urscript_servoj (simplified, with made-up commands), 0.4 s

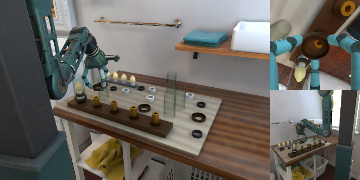R joints -3 -9 124 -11 -76 -165, 379 -4 140, 0 0 -100, -97 23 0, 53, tips 0 -35 152, 30 17 152, -30 18 152. Torso joints 822. Base. Camera -407 -377 528, 87 23 -44, 23 -97 -4
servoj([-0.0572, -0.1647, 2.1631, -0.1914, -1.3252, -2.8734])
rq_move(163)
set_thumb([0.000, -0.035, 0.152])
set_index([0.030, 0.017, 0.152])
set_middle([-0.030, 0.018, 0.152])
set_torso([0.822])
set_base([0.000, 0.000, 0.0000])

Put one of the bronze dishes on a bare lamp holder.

servoj([-0.1600, -0.2258, 2.0954, -0.3159, -1.2443, -2.6651])
rq_move(189)
set_thumb([0.000, -0.024, 0.149])
set_index([0.017, 0.010, 0.148])
set_middle([-0.017, 0.010, 0.148])
set_base([0.000, 0.000, 0.0001])
